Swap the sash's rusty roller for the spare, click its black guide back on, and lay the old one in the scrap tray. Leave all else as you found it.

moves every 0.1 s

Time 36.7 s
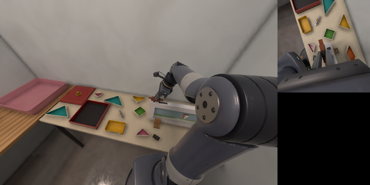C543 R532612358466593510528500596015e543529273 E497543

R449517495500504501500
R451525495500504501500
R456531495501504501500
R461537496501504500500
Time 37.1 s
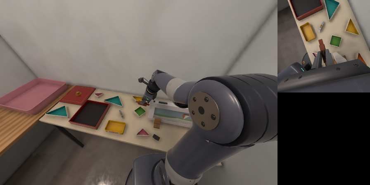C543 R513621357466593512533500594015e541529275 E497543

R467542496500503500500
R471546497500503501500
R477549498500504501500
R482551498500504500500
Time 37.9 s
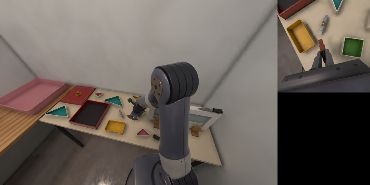C544 R492663355467593515543501590015e527539304 E497543

R500532499
R501520499501501500500
R501509499
hold
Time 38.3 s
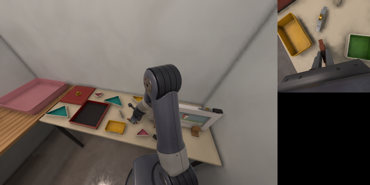C544 R492676355467593517545500589015e524544312 E497543

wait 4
R501499500
hold
R501499500
hold
hold
R501503499
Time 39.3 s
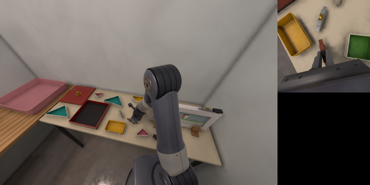C544 R492676355467593517545500589015e524544312 E497543

R502508499500500499500
R502508499
R501506499
R501505499
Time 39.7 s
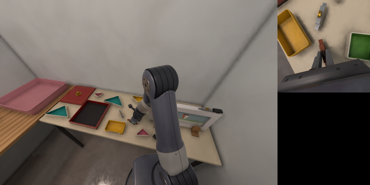C544 R492679355468593517545500589015e523546314 E497543

R500504500500500500510
R500502500500500500509
hold
R501500499
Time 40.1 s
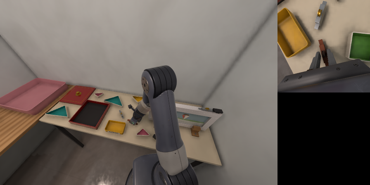C544 R492680355468593517545500589024e522547315 E497543

hold
hold
hold
R501493500500500501504
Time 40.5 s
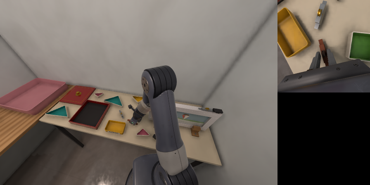C544 R492680355468593517545500589024e522547315 E497543

R501486500500501501509
R500479500500503500500
R497475502500505500500
R492473507500509500500
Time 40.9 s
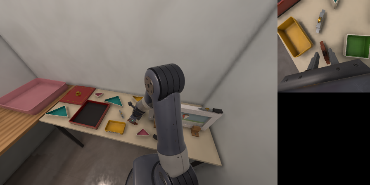C544 R491671356469593518550500586033e524543309 E497543

R485473512500513500504
R477477518500516501500
R471483522500518501503
R467490525500519501500
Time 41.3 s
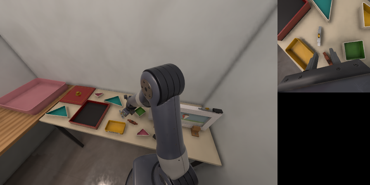C543 R482663363473593524567500574040e521540303 E497543

R467497525500519500500
R472505522500518500500
R477511519500516501500
R486513511500511501500
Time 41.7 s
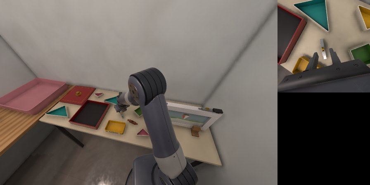C544 R470664373481593531584500554040e512546308 E497543

R494511505500507501500
hold
hold
R501499499
hold
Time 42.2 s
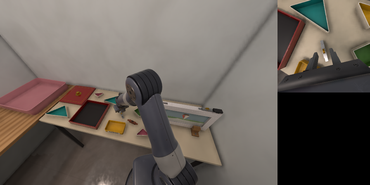C544 R468667374482593532587500548040e510548310 E497543

hold
R500505500500501500500
R500511500500501500492
R499519500
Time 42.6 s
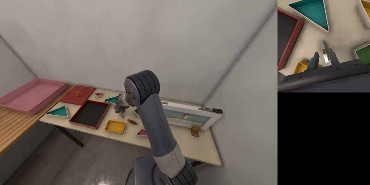C544 R468671375482593532588500548032e509550312 E497543

R498525500500501500492
R499522500
R501514500
R502506499
